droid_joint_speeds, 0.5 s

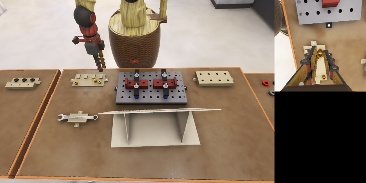R joints 26 -3 40 114 -2 28 -112, 384 -173 148, 0 -2 -100, 100 -3 0, 16. Torso joints 322. Base. Camera 958 61 709, -59 -4 -81, -2 100 -4

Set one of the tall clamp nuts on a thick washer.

[-0.61, -0.13, 0.02, 0.16, 0.00, -0.05, 0.00, 0.92, 0.000, 0.000, 0.000, 0.000]
